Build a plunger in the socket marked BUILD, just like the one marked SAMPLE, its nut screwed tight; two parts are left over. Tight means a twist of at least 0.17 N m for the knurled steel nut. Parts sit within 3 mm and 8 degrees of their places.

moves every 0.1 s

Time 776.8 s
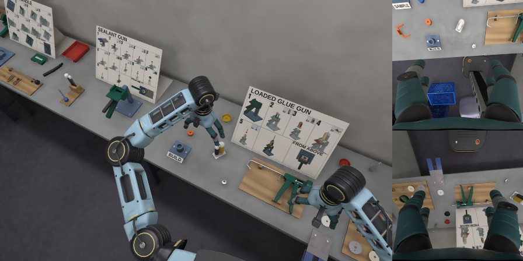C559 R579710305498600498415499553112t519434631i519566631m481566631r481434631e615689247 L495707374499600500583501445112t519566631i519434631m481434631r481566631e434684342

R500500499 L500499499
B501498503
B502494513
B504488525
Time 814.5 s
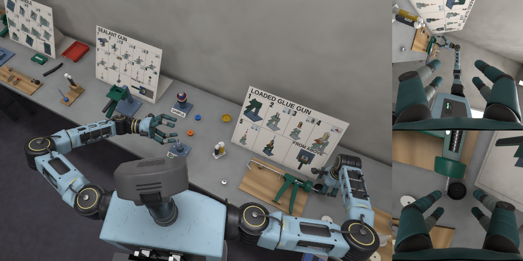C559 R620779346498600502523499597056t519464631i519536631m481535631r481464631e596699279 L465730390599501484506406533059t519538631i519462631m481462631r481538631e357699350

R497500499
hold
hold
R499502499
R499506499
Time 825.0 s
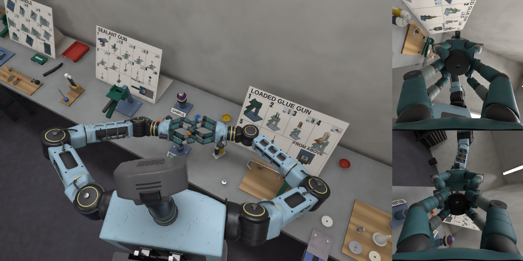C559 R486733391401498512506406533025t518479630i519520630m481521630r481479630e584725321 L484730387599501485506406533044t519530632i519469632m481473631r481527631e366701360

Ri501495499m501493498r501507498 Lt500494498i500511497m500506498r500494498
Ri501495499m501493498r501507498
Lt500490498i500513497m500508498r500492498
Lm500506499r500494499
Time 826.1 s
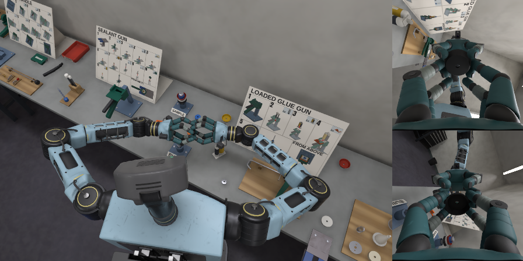C559 R486733391401498512506406533028t519477630i519521630m481522630r481477630e584725321 L484730387599501484506406533042t519529631i519471631m481483629r481517628e366701360

Rt500491500i500511500m500510500r500491500
Rt500494501i500507501m500507501r500494501
Rt500498501m500503501r500497501
hold
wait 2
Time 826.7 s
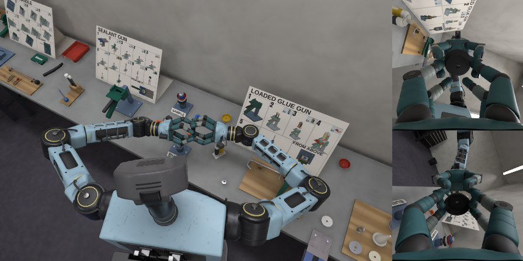C559 R486733391401498512506406533047t519469631i519532631m481532631r481469631e584725321 L484730387599501485506406533042t519529631i519471631m481483629r481517628e366701360

hold
R502499499 L499499499
R506499498 L497499499
R512499497e503502493 L493500500
R519500496e504504488 L489500500
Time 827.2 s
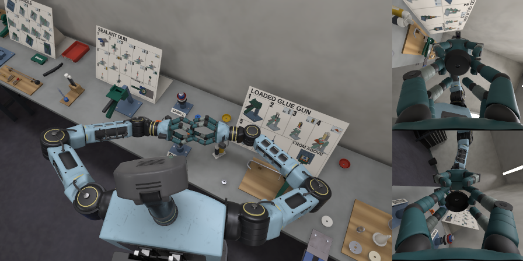C559 R488733390401498512506406533047t519469631i519532631m481532631r481469631e585725320 L482730387599501485506406533042t519529631i519471631m481483629r481517628e366701360

R526501495500500496500e508498486 L485502501500500504500
R530502494499499489500 L482505502501500511500
R532502492498499478500 L481509503502501521500
R532501492497499467500 L482513505503501532500
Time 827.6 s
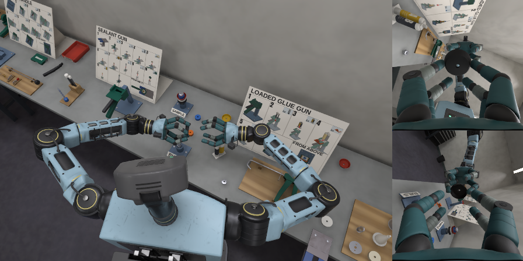C559 R498734388402514511491407534047t519469631i519532631m481531631r481469631e589721315 L477733388598515484520407532042t519529631i519471631m481483629r481517628e363697357

R532501491497499459500 L484515506504501541500e511443501
R532501491496500455500 L486517507505500546500e521438504
R533501492496501453500 L488518508505499548500e533436507
R532502492496501452500 L489519508506499548500e546437510
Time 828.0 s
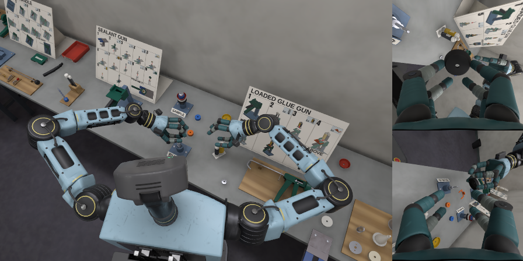C559 R509735384420560508448425540047t519469631i519532631m481531631r481469631e592708314 L472741390578561486562426526042t519528631i519471631m481483629r481517628e368678358

R532503493496501452500 L490520509506499548500e557441512
R531503492495501452500 L491521508506499549500e565450513
R529503493495501452500 L492522508506499548500e570463514
R524503493496500453500 L493523507506500547500e572478516
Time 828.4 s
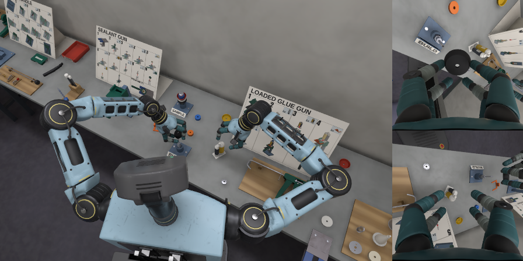C559 R520737381462592502418465545047t519469631i519532631m481531631r481469631e590700321 L468749393536593492592467522041t519528630i519471631m481483629r481517628e387662361

R519502495497500459500 L495523506506500541500e565493517
R513501496497500468500 L497525503505500532500e552505517
R507500497498500478500 L498524501504500521500e535512515
L499522499502500512500e519515512
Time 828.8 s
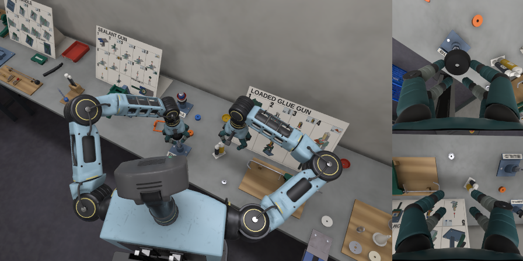C559 R525737380495600498411497546047t519469631i519532631m481531631r481469631e584695331 L466758395502600498598499520041t519528630i519471631m481483629r481517628e405661366

L500518499e508515510
L500513499e501513508
L500508499e499510506
hold
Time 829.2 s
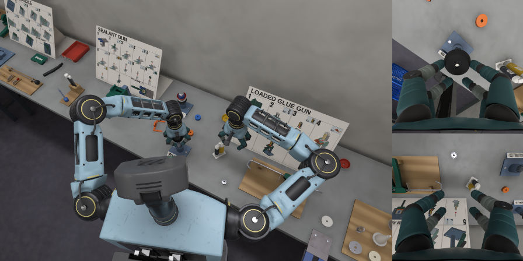C559 R525737380498600498411499546047t519469631i519532631m481531631r481469631e583694332 L466762395499600498598501520041t519528630i519471631m481483629r481517628e407665368

hold
hold
hold
L499501499
L499502499e497505502
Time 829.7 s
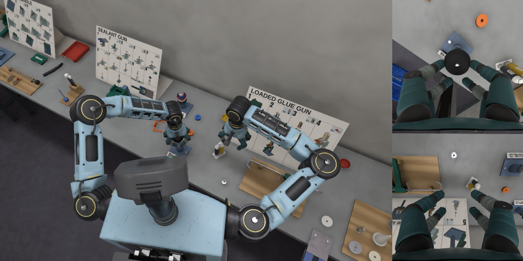C559 R525737380498600498411499546047t519469631i519532631m481531631r481469631e583694332 L466762395499600499598501520041t519528630i519471631m481483629r481517628e406666368

L499504498e496509504
L499506498e497511505
L499507499e496511505
L499507499e496511505
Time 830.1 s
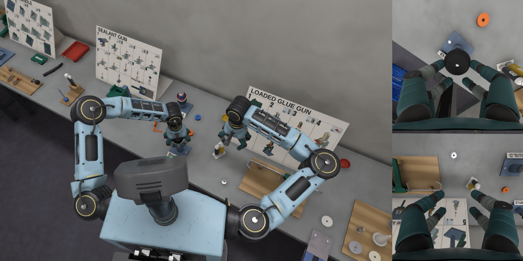C559 R525737380498600498411499546047t519469631i519532631m481531631r481469631e583694332 L466764395499600499598501520041t519528630i519471631m481483629r481517628e405668370

L499506499e496510504
L499506499e496511504
L500506499e497510504
L500506499
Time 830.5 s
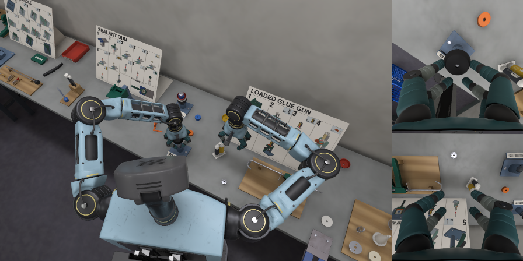C559 R525737380498600498411499546047t519469631i519532631m481531631r481469631e583694332 L466767395499600499598501520041t519528630i519471631m481483629r481517628e404672371

L500507499
L499507499
L499507499
L499506499e498507502
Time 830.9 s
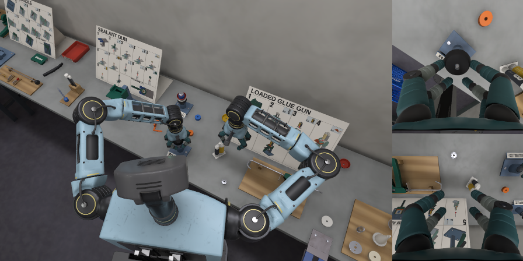C559 R525737380498600498411499546047t519469631i519532631m481531631r481469631e583694332 L466769395499600499598501520041t519528630i519471631m481483629r481517628e404673372

L500506499e497510503
L500506499e496511503
L499507499e497511503
L499507499
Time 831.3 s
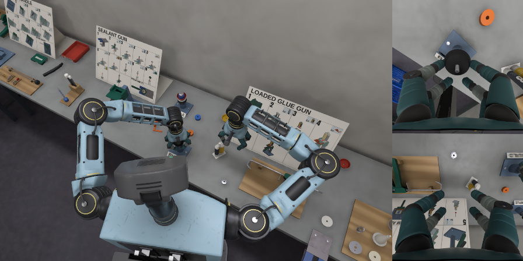C559 R525737380498600498411499546047t519469631i519532631m481531631r481469631e583694332 L466771395499600499598501520041t519528630i519471631m481483629r481517628e403676373

L499507499
L499506499
L499507499
L500507499
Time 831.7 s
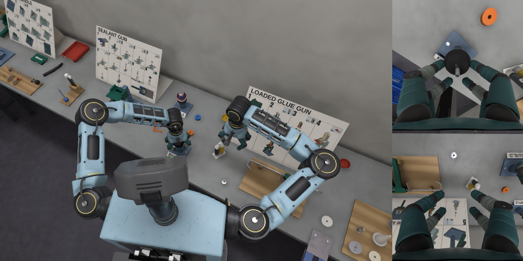C559 R525737380498600498411499546047t519469631i519532631m481531631r481469631e583694332 L466774395499600499598501520041t519528630i519471631m481483629r481517628e404678373

L500507499
L500506499
L500505499
hold
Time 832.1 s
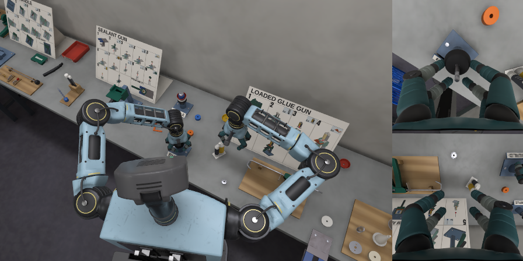C559 R525737380498600498411499546047t519469631i519532631m481531631r481469631e583694332 L466776395499600499598501520041t519528630i519471631m481483629r481517628e404679374

hold
hold
hold
R507501496 Lt500496500i500507499
R516503494 Lt500501500i500499500
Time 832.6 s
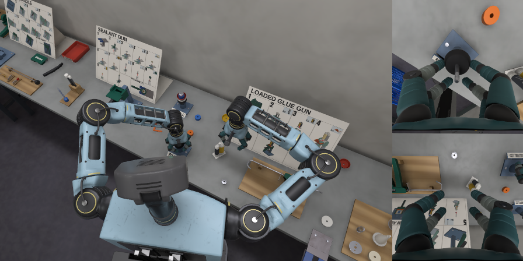C559 R526738380498600498411499546047t519469631i519532631m481531631r481469631e583694332 L466776395499600499598501520042t519529631i519471631m481483629r481517628e404680374

R531507490 Lt500502500i500498500m500498500r500502500
R544510486 Lt500504500i500496500m500495500r500505500
R556513483 Lt500509500i500490500m500484502r500516502
R562514480 L499498499i500491500m500484502r500516502
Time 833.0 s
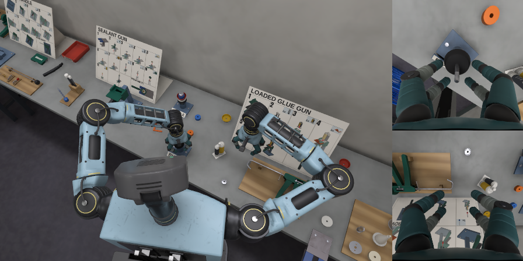C559 R541741375497600498411498546047t519469631i519532631m481531631r481469631e590696321 L466776395499600499598501520054t519535631i519464631m481475630r481525630e404680374

R565515478 L499493499t500504500i500496500m500486502r500514502
R566516476 L499485499m500492501r500508501
R566516474 L499471499
R565516471 L497459500i500501500m500497500r500503500
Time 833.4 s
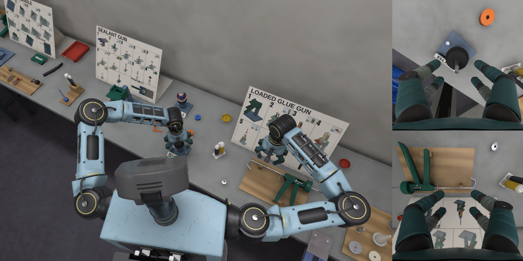C559 R560746367497600498411498546047t519469631i519532631m481531631r481469631e596698300 L466772395499600499598501520059t519537631i519462631m481465631r481535631e403677373

R564516468 L488452499
R563516466 L477451498
R561516462 L462457498e463480480
R558516458e493499448 L451465498e456486477
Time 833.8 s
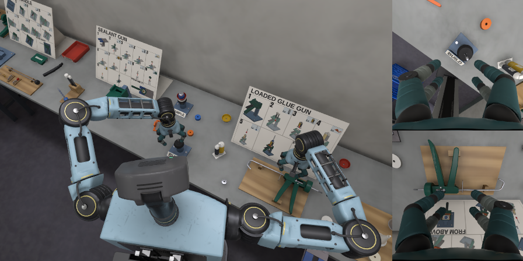C559 R584753354497600498411498546047t519469631i519532631m481531631r481469631e596697281 L458755395499600499598501520059t519537631i519462631m481463631r481537631e394670368

R555516454 L443475498
R552516452 L440482497499500500500e447507474
R549516449 L438488497e445519473
R546518448 L438491497e448525471
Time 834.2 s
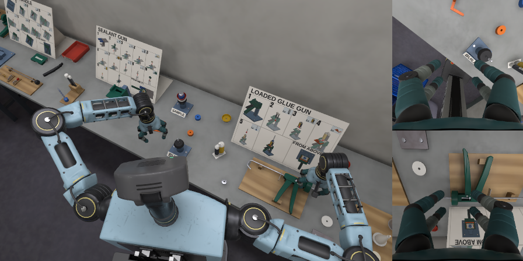C559 R601758337497600498411498546047t519469631i519532631m481531631r481469631e591697263 L439749395500600499598500520059t519537631i519462631m481463631r481537631e376671360

R544522447 L443494497
R541527449 L451496497
R538536453 L464498498
R534543459 L475499499
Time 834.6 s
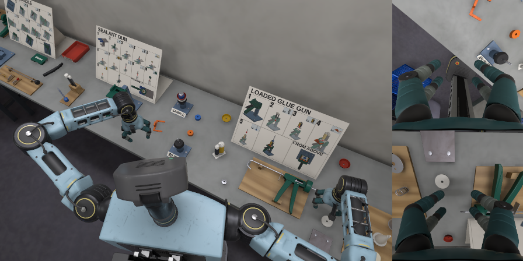C559 R612766322497600498411498546047t519469631i519532631m481531631r481469631e585696252 L425747395501600499598500520059t519537631i519462631m481463631r481537631e362677352

R526546468e497502495 L485500499
R517545478e501505501
R509536487e503506504
R503526494 Le499503501
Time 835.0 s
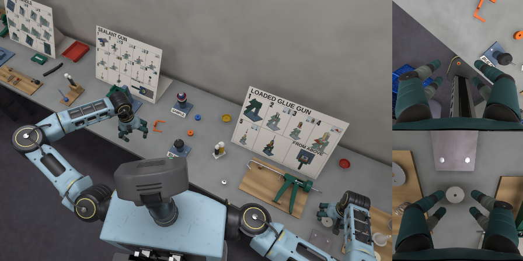C559 R619783313497600498411499546047t519469631i519532631m481531631r481469631e584697252 L421747396500600499598501520059t519537631i519462631m481463631r481537631e360679350

R501515497
hold
R499501499500500499500
hold
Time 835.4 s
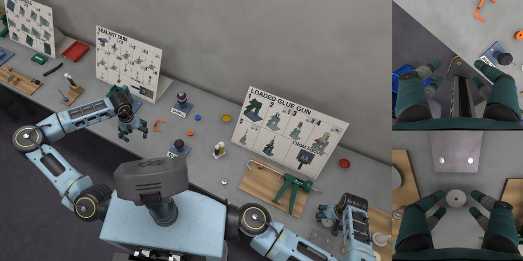C559 R619785313498600498411499546047t519469631i519532631m481531631r481469631e585697253 L421747396499600498598501520059t519537631i519462631m481463631r481537631e360679350

hold
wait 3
R499499500 L498500500
hold
hold
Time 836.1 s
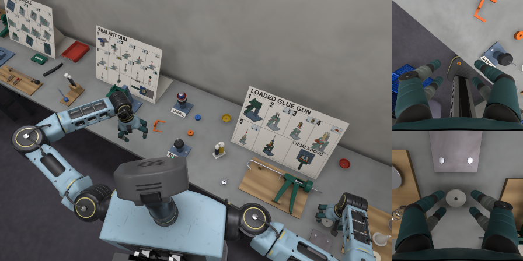C559 R619785313498600498411500546047t519469631i519532631m481531631r481469631e585697253 L421747396499600498598501520059t519537631i519462631m481463631r481537631e360679350

hold
hold
R502506500
R504512500
R504515500
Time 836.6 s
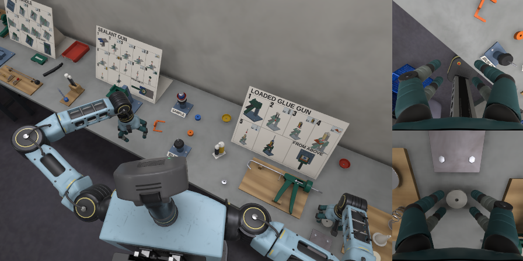C559 R620787313498600497411500546047t519469631i519532631m481531631r481469631e586698254 L421747396499600498598501520059t519537631i519462631m481463631r481537631e360679350

R502512500
R500508499
R499503499
hold
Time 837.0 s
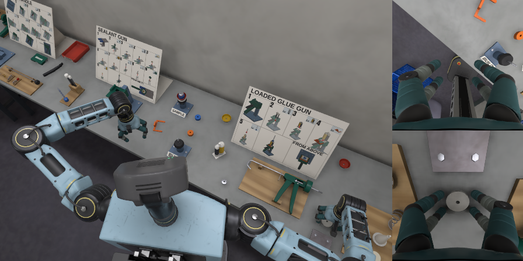C559 R621790313498600498411499546046t519469631i519531631m481531631r481469631e587698255 L421747396499600498598501520059t519537631i519462631m481463631r481537631e360679350

Rt500505500i500495500m500495500r500505500
hold
Rt500505500i500495500m500495500r500505500
R500501499500500500500t500505500i500494500m500494500r500505500
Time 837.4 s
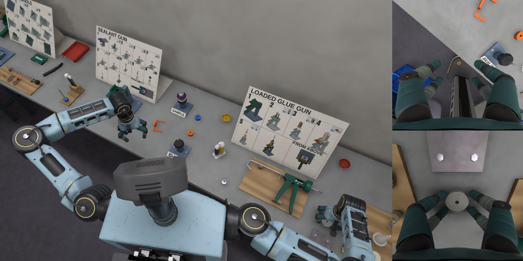C559 R620790313498600498411499546038t519474631i519528631m481529631r481473631e587698255 L421747396500600498598501520059t519537631i519462631m481463631r481537631e360679350

Rt500505500i500494500r500505500
Rt500505500i500494500m500494500r500505500
Rt500505500i500494500m500494500r500505500
Rt500505500i500494500m500494500r500505500
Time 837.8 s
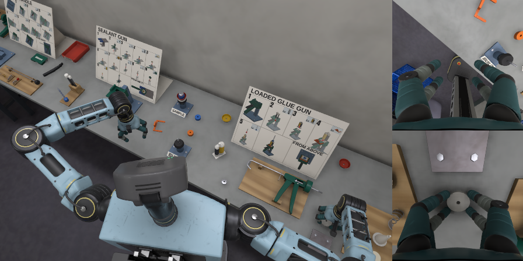C559 R620790313498600498411499546029t519480631i519525632m481524632r481479631e587698255 L421747396500600498598501520059t519537631i519462631m481463631r481537631e360679350

Rt500505500i500494500m500494500r500505500
Rt500500499i500493500m500499500r500501500
Rt500506498i500489497m500489497r500509497
Rt500516493i500473489m500474489r500524489
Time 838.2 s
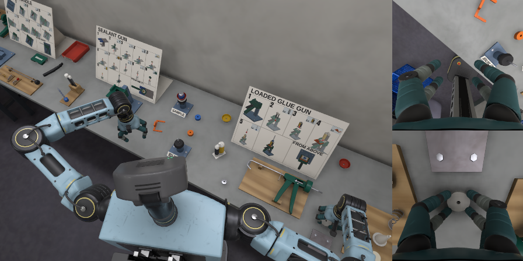C559 R620790313498600498411499546025t519482631i519523632m481522632r481481631e587698255 L421747396500600498598501520059t519537631i519462631m481463631r481537631e360679350

Rt500525488i500461479m500461479r500537479
Rt500525487i500460477m500460477r500538477
Rt499522490m500462478
Rt499521490i500466480r500533480
Rt499522489i500466479r500533479
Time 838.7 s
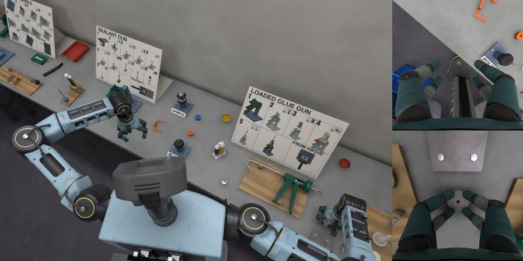C559 R620789313498600498411499546014t520487629i519517630m481516630r481486629e587698255 L420747396500600498598501520059t519537631i519462631m481463631r481537631e360679350

R500501498 L489499500
R500496498 L468499503
R499487499 L451499504e477523474
R497473501500501500500 L445500504e477522471
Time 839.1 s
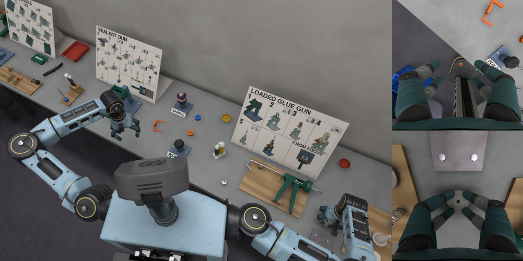C559 R621788313498600498411499546013t520487629i519517630m481516630r481486629e586698255 L413747397500600498598501520059t519537631i519462631m481463631r481537631e356683346

R489461506500502500500 L453501502e484518478
R480452514500503500500 L471500501
R470453523500503500500e497498495 L487500500
R460458531500504500500
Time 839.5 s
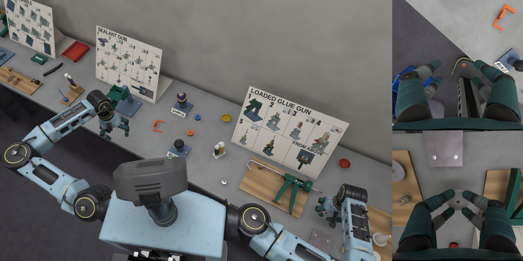C559 R614772319498600498413500549012t521488629i519516630m481516630r481486629e584696251 L401747399500600498598500520059t519537631i519462631m481463631r481537631e351688340

R453467536500504501500
R447474539500504501500
R444481541500504501500
R443487542500504500500
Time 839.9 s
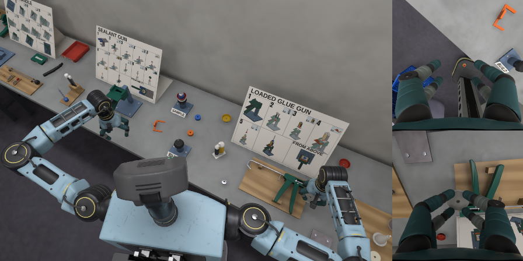C559 R597764333498600498415500553012t521488629i519516630m481516630r481486629e587696257 L401747399499600498598501520059t519537631i519462631m481463631r481537631e351688340

R443490543500504501500
R442492543500504501500
R441492543501504501500
R440493542501504501500
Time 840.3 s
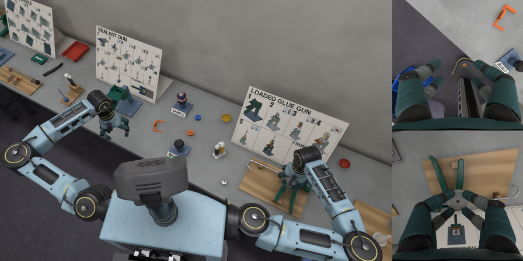C559 R579761348498600498418500557012t521488629i519516630m481516630r481486629e594697272 L401747399499600498598501520059t519537631i519462631m481463631r481537631e351688340

R439492541501504501500
R438492539500504501500
R437492536500504500500
R436492534501504500500e492503569
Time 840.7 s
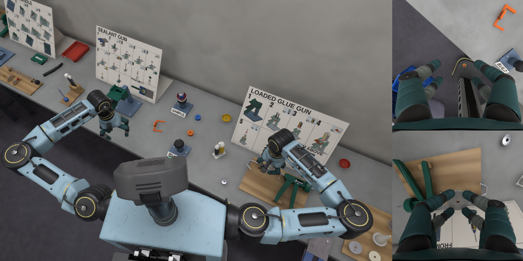C559 R559759362498600497421500561012t521488629i519516630m481516630r481486630e597700294 L401747399499600498598501520059t519537631i519462631m481463631r481537631e351688340

R436492532501504501500e486500567
R436493530501504501500e480498566
R436493529501504501500
R434493527501504500500
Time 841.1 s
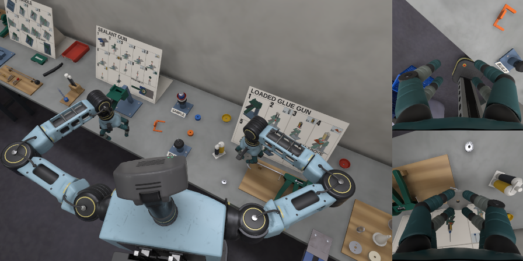C559 R539757374498600498424500564012t521488629i519516630m481516630r481486630e592700316 L401747399499600498598501520059t519537631i519462631m481463631r481537631e351688340

R433492524501504501500
R431492522501504501500
R431492520501503501500e455496552
R430493519501503501500
